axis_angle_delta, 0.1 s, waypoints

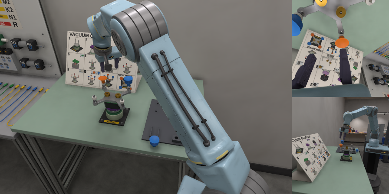R 627 -285 237, 17 -10 -98, 49 87 -1, 52. Base. Camera 149 261 651, 35 -70 -62, -89 -46 2

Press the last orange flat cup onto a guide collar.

position: -6.7 -2.4 -1.0; rotation: -0.41 -0.68 0.62 0.9; gripper: 4.9
base: 0.0 0.0 0.0
